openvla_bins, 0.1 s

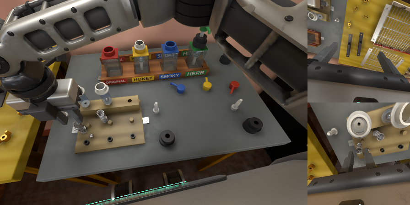R -213 42 364, 0 56 83, 99 -12 8, 28. L -438 -125 209, 0 56 83, -98 16 -11, 110. Base. Head -11 56. Camera 1210, 0 -56 -83

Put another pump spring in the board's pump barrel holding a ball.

128 130 130 128 128 128 65 128 128 128 128 128 128 255 128 128 128 128 128
